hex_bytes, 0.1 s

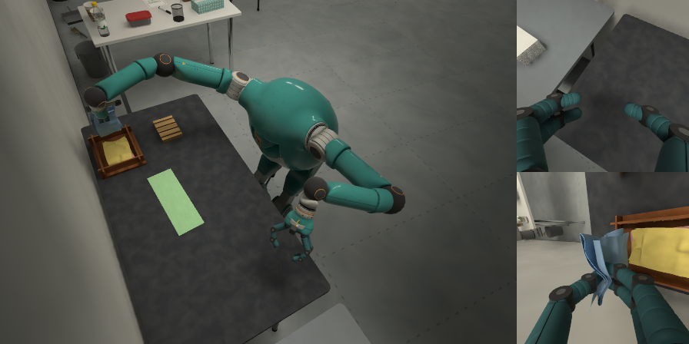R -626 933 1038, -31 80 51, 38 60 -71, 0, tips 0 -7 147, 12 6 148, -12 6 148. L 126 948 435, -32 82 -48, -83 0 55, 56, tips 0 37 134, 12 -36 136, -12 -36 136. Base. Camera 1136, 3 78 62, 100 -4 0

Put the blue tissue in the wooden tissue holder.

800800800800800800FFF8008008008008008008008008008008008008008008008F1800800800800800800800800800800800800
